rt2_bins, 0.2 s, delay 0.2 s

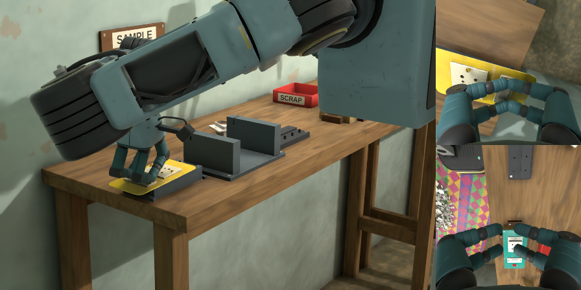R 394 -432 144, 0 0 -100, 100 0 0, 14, tips 19 -15 109, 19 15 109, -19 15 109, -19 -15 110. L 439 153 26, 12 -4 -99, -29 95 -7, 0, tips 19 6 108, 19 -6 109, -19 -5 108, -19 5 107. Base. Camera -313 898 434, 59 -75 -31, -79 -62 0

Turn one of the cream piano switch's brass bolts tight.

0 128 128 128 128 128 128 224 128 128 128 128 128 128 128 128 128 128 128 128 124 122 128 137 123 39 255 128 128 128 128 128 128 128 128 128 128 128 128 128 128 128
